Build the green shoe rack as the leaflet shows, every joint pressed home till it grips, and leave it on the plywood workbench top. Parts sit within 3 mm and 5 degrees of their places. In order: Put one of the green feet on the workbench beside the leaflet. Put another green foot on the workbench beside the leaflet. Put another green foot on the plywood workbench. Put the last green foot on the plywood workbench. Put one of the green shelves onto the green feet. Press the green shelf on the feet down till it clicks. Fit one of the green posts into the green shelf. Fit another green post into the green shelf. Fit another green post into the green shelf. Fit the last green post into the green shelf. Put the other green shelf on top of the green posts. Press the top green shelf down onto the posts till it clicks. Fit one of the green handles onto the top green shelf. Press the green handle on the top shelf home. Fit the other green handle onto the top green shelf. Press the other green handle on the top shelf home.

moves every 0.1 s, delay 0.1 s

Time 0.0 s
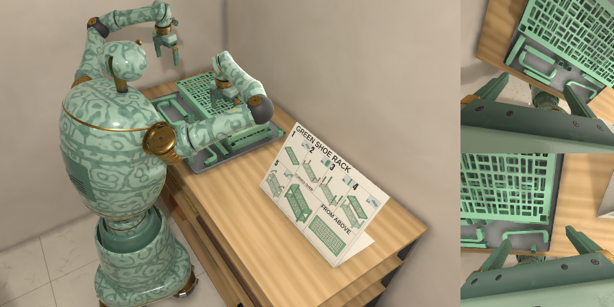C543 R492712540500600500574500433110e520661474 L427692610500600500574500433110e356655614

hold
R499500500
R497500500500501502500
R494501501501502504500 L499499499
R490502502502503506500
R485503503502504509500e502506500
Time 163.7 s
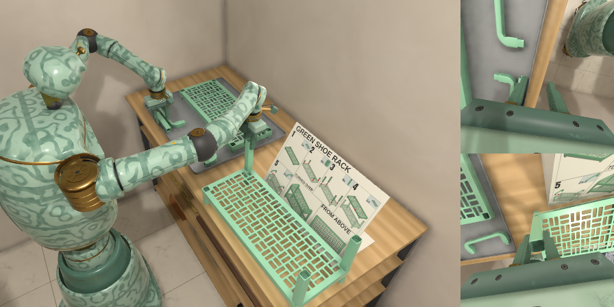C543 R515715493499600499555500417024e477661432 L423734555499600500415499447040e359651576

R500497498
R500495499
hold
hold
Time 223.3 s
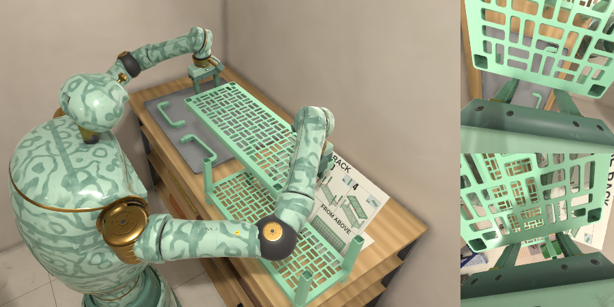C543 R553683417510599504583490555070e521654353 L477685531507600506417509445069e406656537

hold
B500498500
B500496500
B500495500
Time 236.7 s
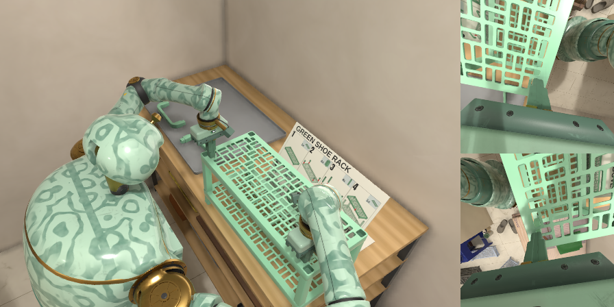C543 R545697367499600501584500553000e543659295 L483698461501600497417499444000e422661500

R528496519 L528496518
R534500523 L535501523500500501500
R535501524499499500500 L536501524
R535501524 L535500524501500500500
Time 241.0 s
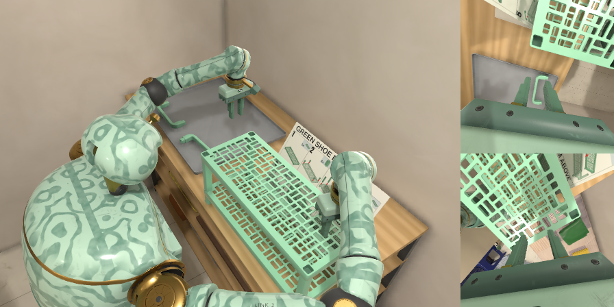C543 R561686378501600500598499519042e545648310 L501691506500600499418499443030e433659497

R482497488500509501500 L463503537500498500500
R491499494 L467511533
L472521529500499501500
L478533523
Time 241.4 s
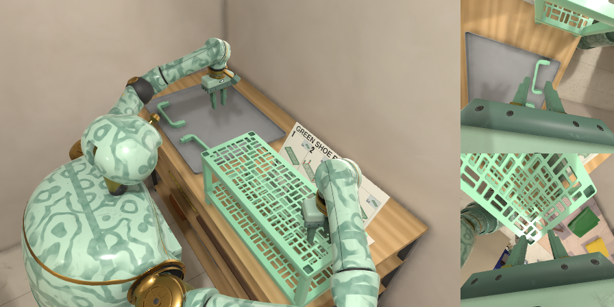C543 R553685372500600500600500504042e543646302 L486693522500600498419498442030e421661501

R500500500 L482542518500499500500
L484547515
L485549514501499500500
L486550513501498500500
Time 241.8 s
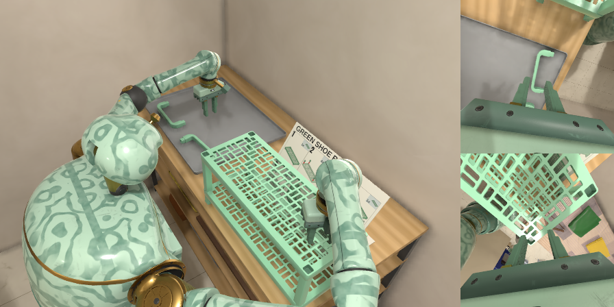C543 R553685372500600500600500504042e543646302 L477710531499600497420498441030e414671502

L486550513
L486549513500499500500
L486549513
L487546513501499500500
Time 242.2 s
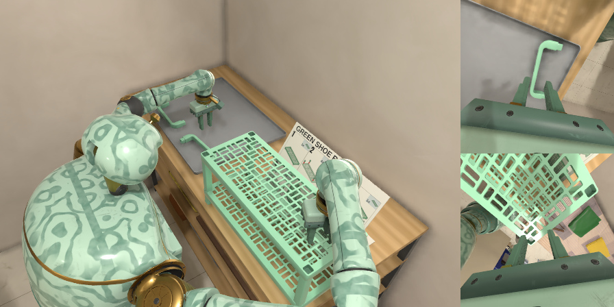C543 R553685372500600500600500505042e543646303 L471732537499600497421498439030e409681501

L488541511501499500500
L491530508
L495519505
L498509502
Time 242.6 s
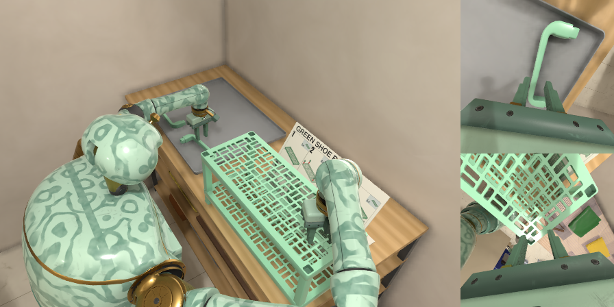C543 R553685373500600499600500505042e543646303 L466749542499600498421497438030e409687499

hold
hold
hold
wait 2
R500499500500501500500
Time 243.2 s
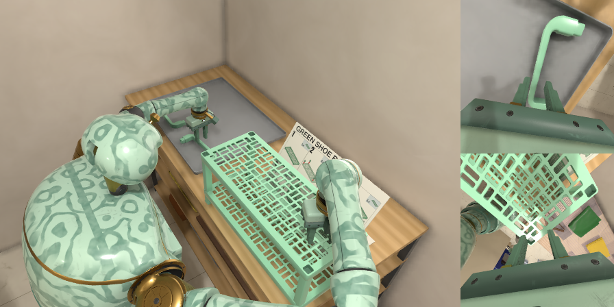C543 R553685372500600499600500505042e543646303 L466752542499600498421498438030e409688499

hold
hold
R499500499
hold
L499500500
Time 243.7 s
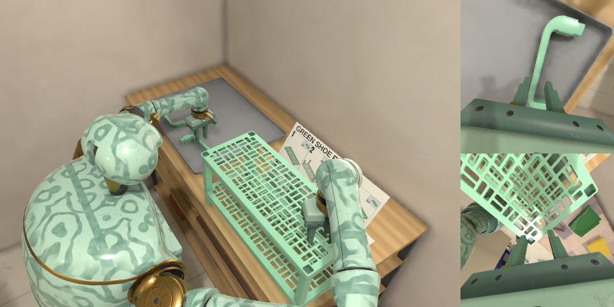C543 R553685373500600499600500504042e543646303 L466752542499600498421498438030e409688499

L500503500501499499500
L500507501
L500511501502499498500
L500514500502499498500
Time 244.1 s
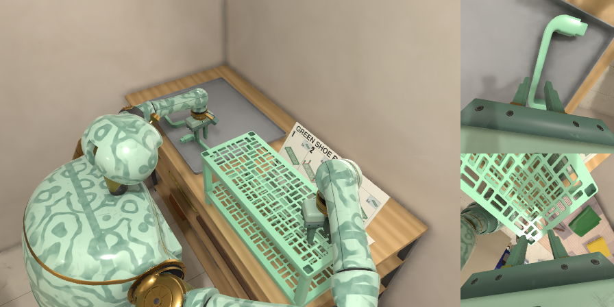C543 R553685372500600499600500504042e543646303 L466753543500600499422499438030e409689499

L500514500
L500514500
L500512500
L500508499
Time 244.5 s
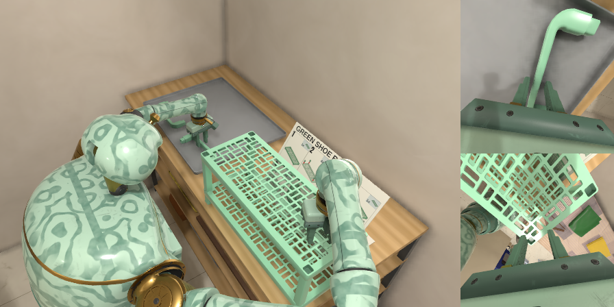C543 R553685372500600499600500504042e543646302 L466760543501600500422501437030e409692498

hold
L499501500
L500500500500500500470
hold
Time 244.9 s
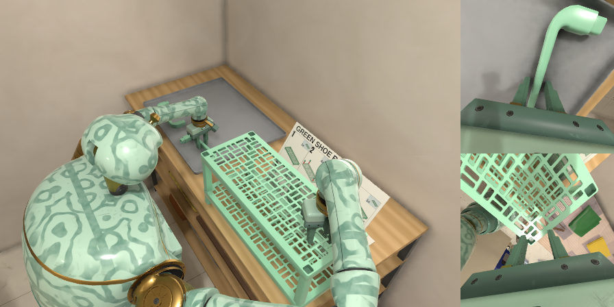C543 R553685372500600499600500504042e543646303 L466762543501600501422501437030e409693497

hold
hold
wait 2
L499496500
L499493500
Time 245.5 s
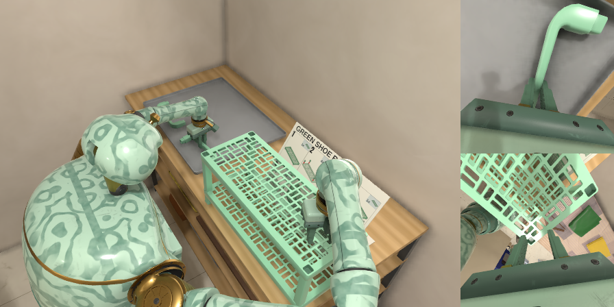C543 R553685372500600499600500504042e543646303 L466762543501600500422501437012e410693497

L499486500
L500480499
L500475499
L499473500
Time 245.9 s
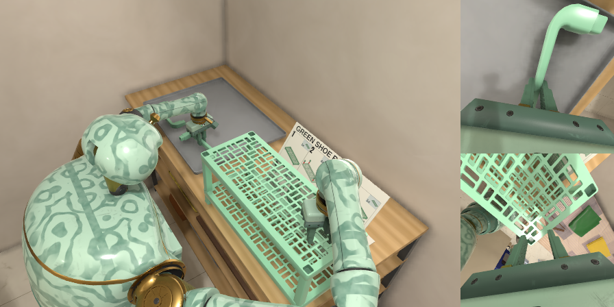C543 R553685372500600499600500504042e543646303 L466756543502600501422502437012e408690498

L499477499
L500483499
L500491500
L500497500
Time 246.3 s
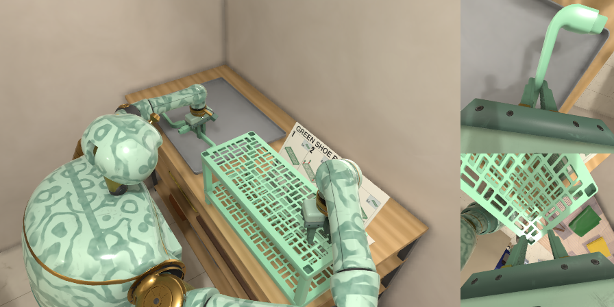C543 R553685372500600499600500504042e543646303 L466747543502600501423502437012e406687499

hold
hold
R500499500 L500499499
R499493499e498492500 L500493500e500495498
R499484499e495480499 L499484500501500500500e501490496
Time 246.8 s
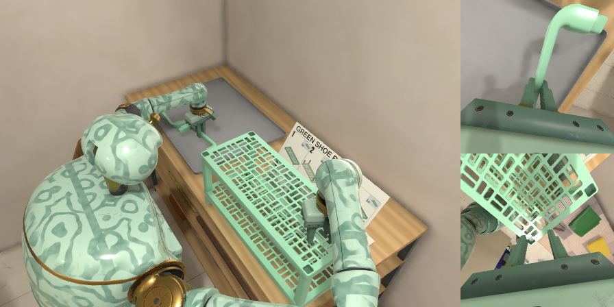C543 R553685372500600499600500504042e543646303 L466746543501600500422501437012e406687500

R498477499e493472499 L499476500e502486494
R498476499e493472500 L499475499e503486494
R500479500e494475501 L500479499e505487494
R501485501e496479501 L500486500e506488493
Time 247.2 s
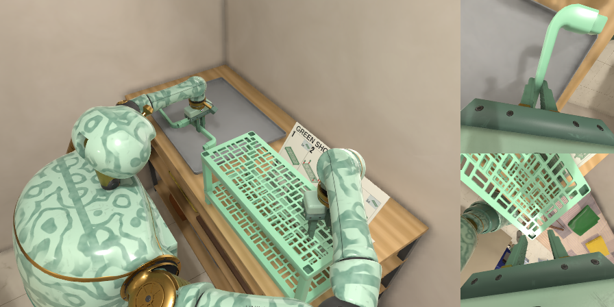C543 R553677372500600500600500504042e540635302 L466737542502600501422502437012e407681498

R501494500e498488500 Le506495494
hold
L500501500
hold
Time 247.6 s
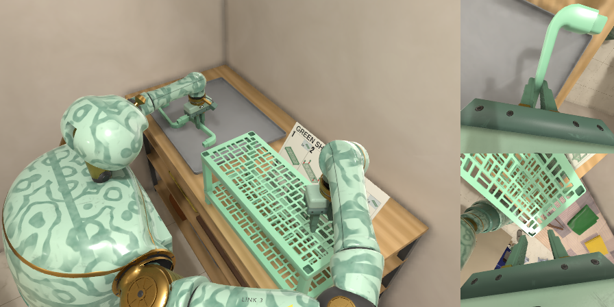C543 R553673372500600499600500504042e539630303 L466734542501600501423502437012e409679495

hold
R497497507500499500500 L502492496501501498500
R496496517500497500500 L506485492502501495500
R493494531500495500500 L510474487504502492500
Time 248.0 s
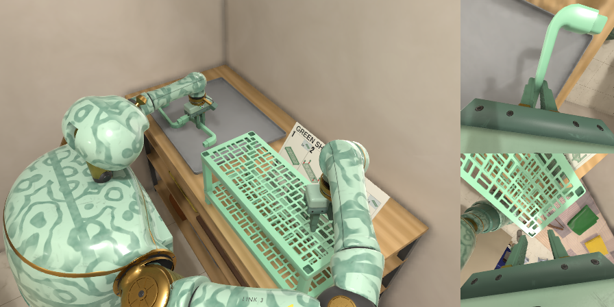C543 R553673373500600499600500504042e539630304 L466733542502600502422503437012e408679496

R489492542500494500503 L515464481506503489500
R487490550500493499500 L518456476507503486500
R487490554501492499500 L520453474507503485500
R487490555501492500500 L520452474507503485500
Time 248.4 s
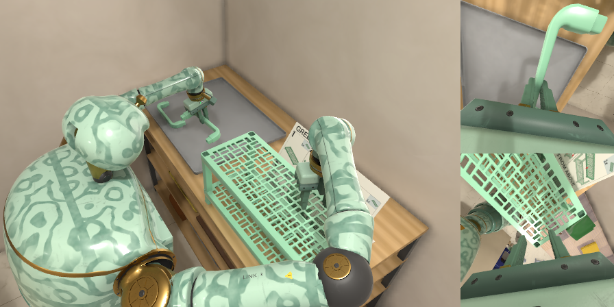C543 R549670390500600499599500513045e540626320 L473719535518598511422521441012e398676497

R487490555501492500500 L521452474507504485500
R487490553501493499500 L521451474507504485500
R488490548501493499500 L521451474508503485500
R491493535501494499500 L521453473508503484500
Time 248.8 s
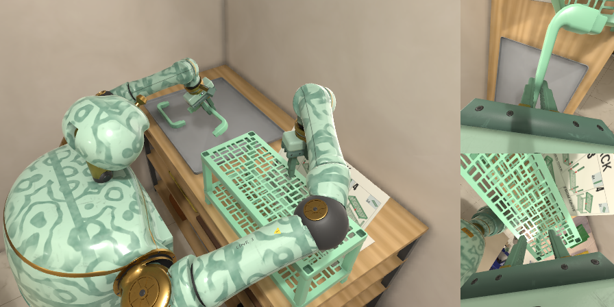C543 R544666414500600499597500524045e536623343 L481699524539590520426544448012e392671498

R495495522 L523457470508504484500
R498497510501499499500 L526467465508504485500
R499499503 L528478460508504485500
L531488456508503485500
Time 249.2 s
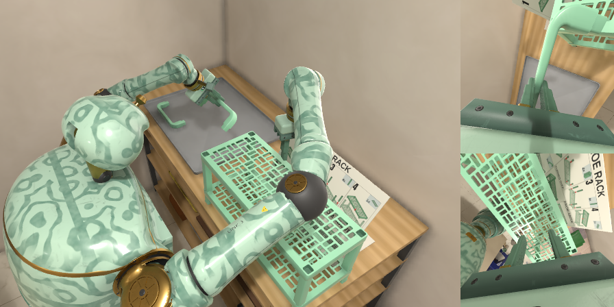C543 R541663425501600499596500529045e530623355 L491681511559576528437565458012e393670498

L532494454508503485500
L533496453508504484500
L532496452508504484500e532531488
L532496452508503485500
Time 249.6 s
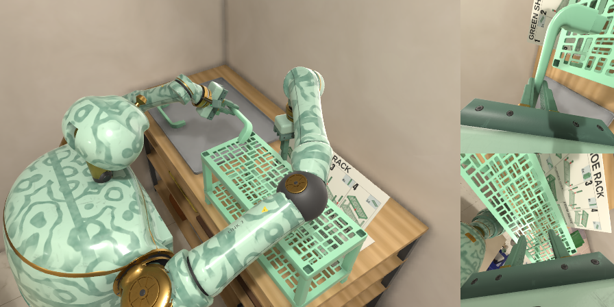C543 R541664425501600500596499529045e531623355 L505677492576557533452582470012e402678496

L532495452509503485500
L532495452509504485500
L531495452508504484500
L531496452508503484500
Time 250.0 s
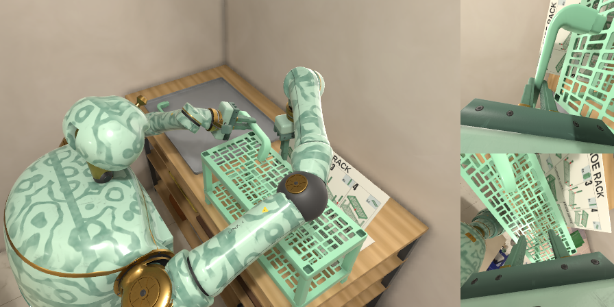C543 R541664425501600500596499529045e531623355 L519676471587534534470594482012e418692488

L530496452509503485500
L528495454508503486500
L525496458507503487500e524509478
L519497469506502490500
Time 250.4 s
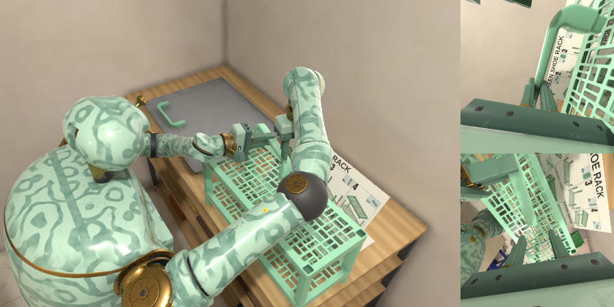C543 R541664425501600500596499529045e531623355 L532673451594510533491599495012e432701476

L512498481504502493500
L505500491
L501500498
hold
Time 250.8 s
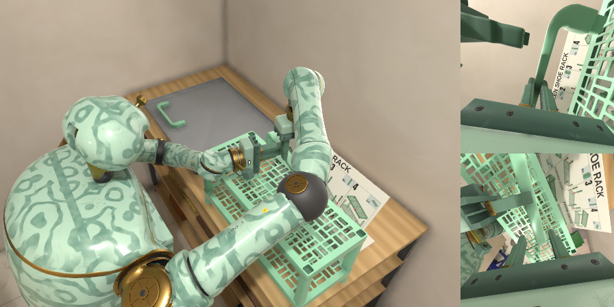C543 R541664425501600500596499529045e531623355 L538673441595498531502600500012e437702471

hold
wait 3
R500502500500499500500
R500505500
R500509500501499500500
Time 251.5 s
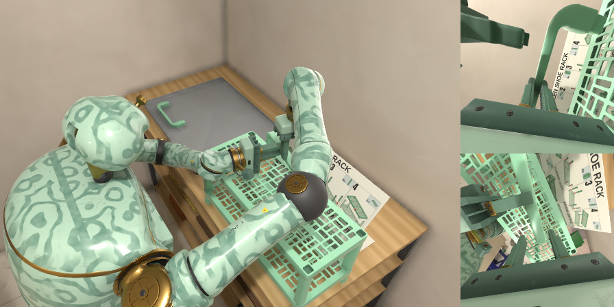C543 R541664425501600500595499530045e531624355 L538673441595498531502600500012e437702471

R500512500501499500500
R500513500
R500514500
R500514500
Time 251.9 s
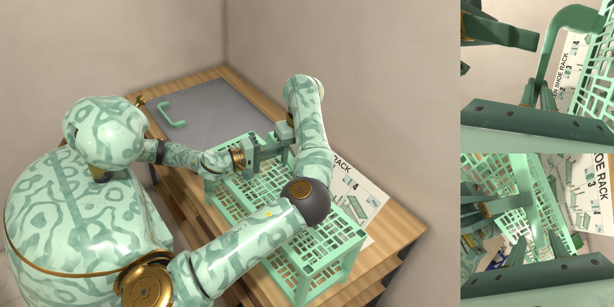C543 R541669425501600501595499531045e532627354 L538673441595498531502600500012e437702471

R500513499
R499511499
R499507500
R499503500
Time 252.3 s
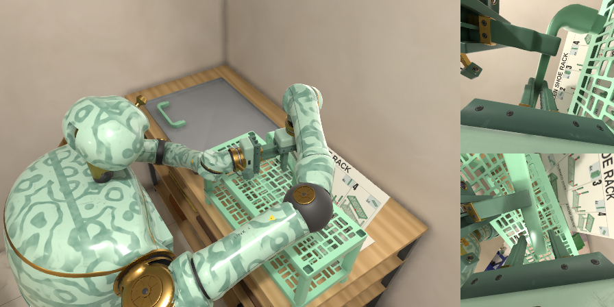C543 R542675425501600501595499531045e534630353 L538673441595498531502600500012e437702471

hold
hold
R500499499500500500460
R500499500500500500460
R500499500500500500460
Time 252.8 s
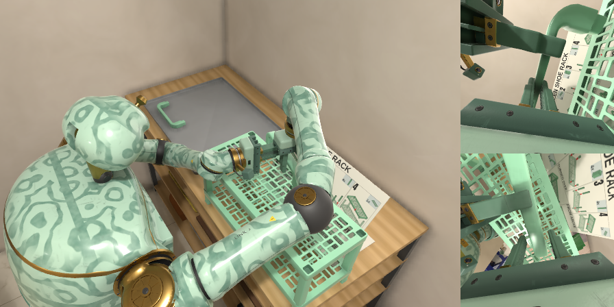C543 R541676425501600501595499531045e534631353 L538673441595498531502600500012e437702471

R499500500500500500490
R499500500500500500490
R499500499500500500490
hold
hold
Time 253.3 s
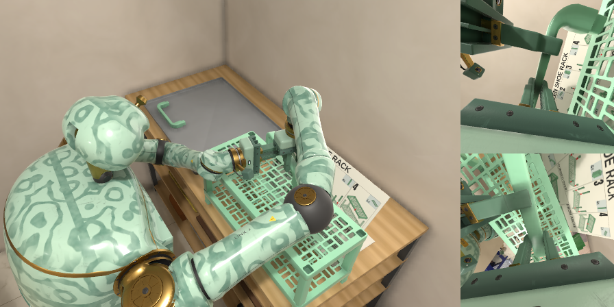C543 R542676425501600501595499531024e534631353 L538673441595498531502600500012e437702471

hold
hold
L500499500500500500519
hold
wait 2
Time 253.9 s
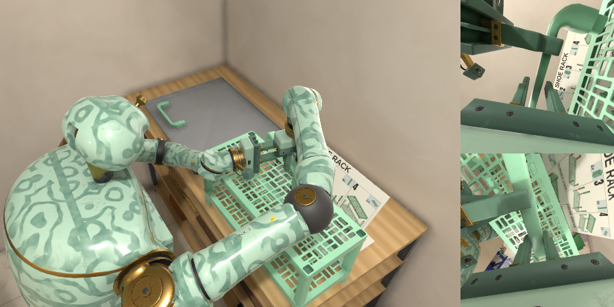C543 R541676425501600500595499531024e534631353 L538673441595498531501600500031e437702471

L497500499
R500498500 L493500497
L487500496
R499498499 L480500494
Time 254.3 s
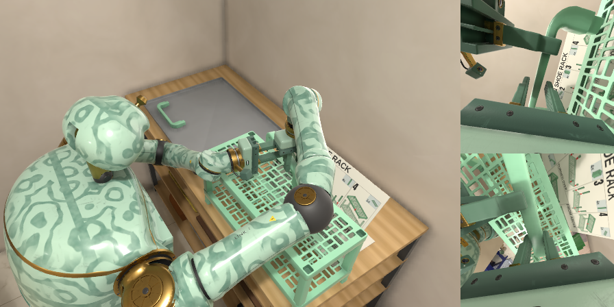C543 R542676425501600500595499531024e534631353 L536673440595498531502600500031e437703471

R500498493500504500500 L475500494498500501500
R503499485500510500500 L474501496495500502500
R506502474500517500500 L477504501489501505500
R508505462500523500500 L480507508482502509500
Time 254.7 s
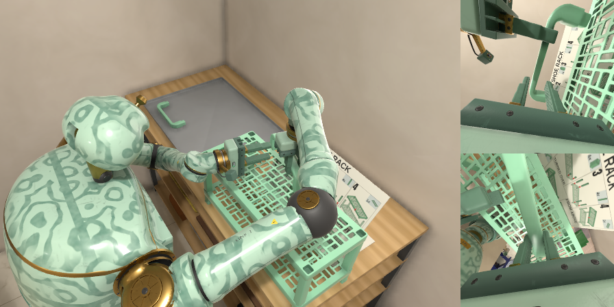C543 R543675421501600500598499521024e535630350 L526673439595502530499600495031e432707470

R509506455500528500500 L482509513476500512500e493506497
R510506452500530501500 L483510516473498514500
R510507451499531501500 L483509517473495515508
R510507450499531501500 L484509518474491515500
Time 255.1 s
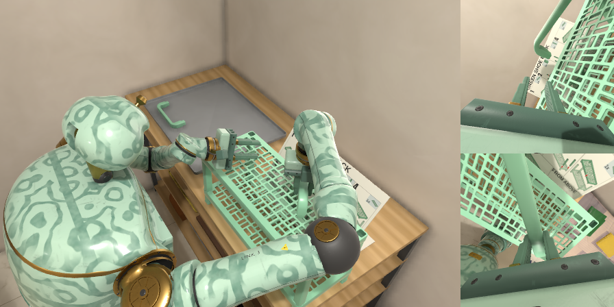C543 R547678402501600501598499480024e540627332 L518677445592530525482590460031e428710469

R510507450499532501500 L484509518475487514500
R510507451499532501500 L484509518475484514500
R509506457499527500500 L485508516479483512500
R507504468500520500500 L489506513485485510500e526501469
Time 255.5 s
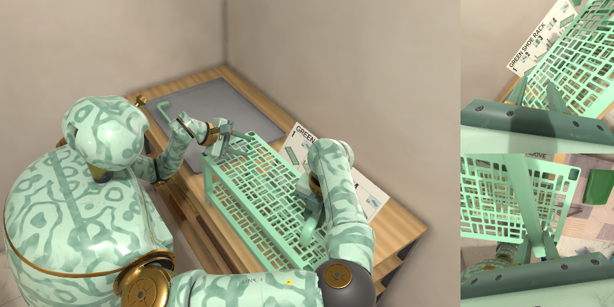C543 R551682381500600500579500438024e540626312 L511681453579556524477564427039e436714457

R505503477500515500500 L492503510489487507500e511487512
R504503480499514500500 L493502509490488506500e493469557
R504502482499512500500 L490505513487485507500e482449579
R503501483500510500500 L486507516483479509500e477433579
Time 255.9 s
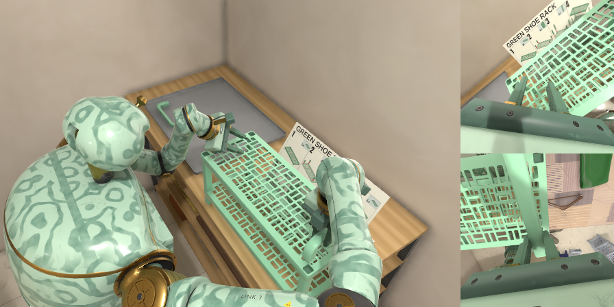C543 R554683371500600500562500422024e538627301 L507683457567569527486548413039e440708462

R502501488500507500500 L483507517481475510500e477427566
R501500494 L482506517482473510500e479431547
L483506517482472509500e481439533
L484505516483472508500e484448522
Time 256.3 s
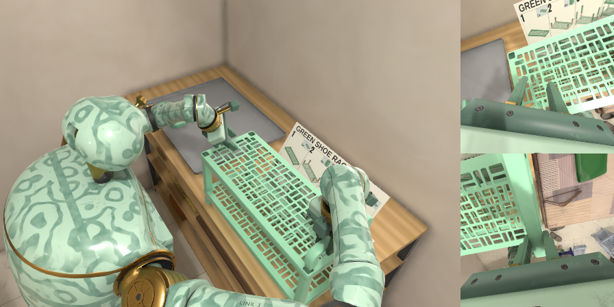C543 R555684367500600500556500417024e537628296 L501686463546584529515525404039e431680489

L484505514484472507500
L485504514485471506500
L485504513485471506500
R499500500500501500500 L485504512486471506500
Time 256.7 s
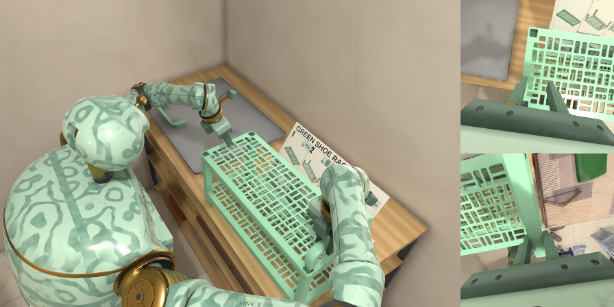C543 R555684367500600500556500417024e537628297 L494689470526594524553507415039e425663496

L486504512487471506500
L487504512487471506500e489491504
R500499500 L487503511487472505500e490494503
L488503510489474505500
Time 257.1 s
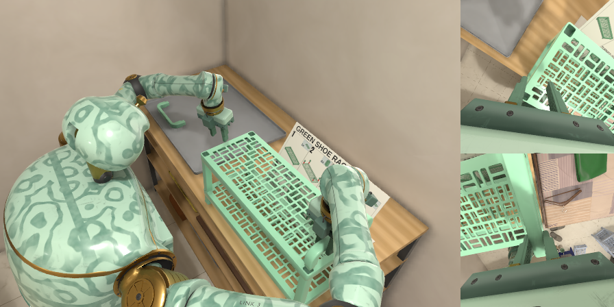C543 R555684367500600500555500417024e537628297 L489691475509599512583499445039e421657498

L490502508491479504500
L493501505494486502500
L496501502497492501500
hold
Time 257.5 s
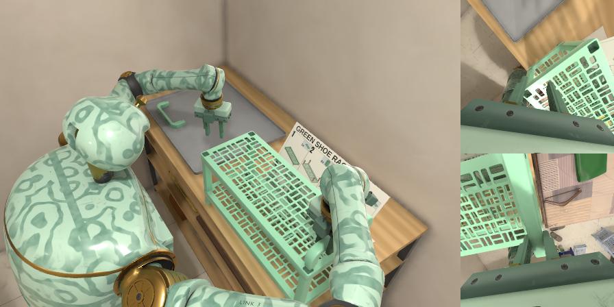C543 R555684367500600500555500417024e537628297 L485692478502600502595498470039e417655499

hold
L500499500
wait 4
R499502500
R499504500
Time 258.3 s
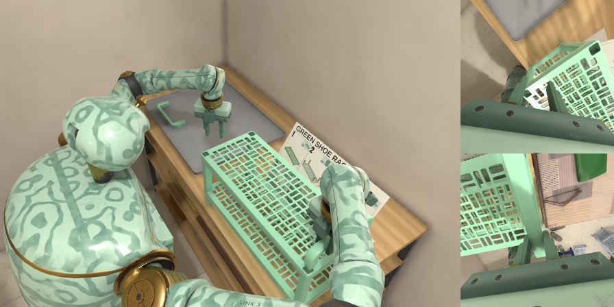C543 R555684367500600500555500417024e537628297 L485692478502600502596499471039e416655499

R500505500
R500505500
R499505500499501500500
R499505500
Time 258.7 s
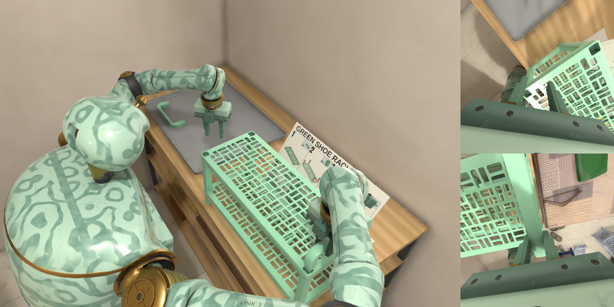C543 R555686367500600500555500417024e537629297 L485692478502600502596499471039e416655499

R500505500500500500500
R500505500
R499505499
R499505499
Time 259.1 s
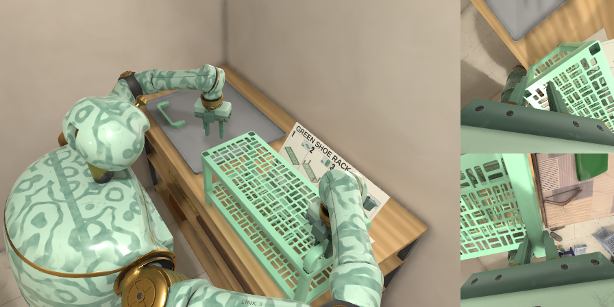C543 R555689367500600499555499416024e538630297 L485692478502600502596499471039e416655499

R500505500
R500505500
R500504500
R499503499
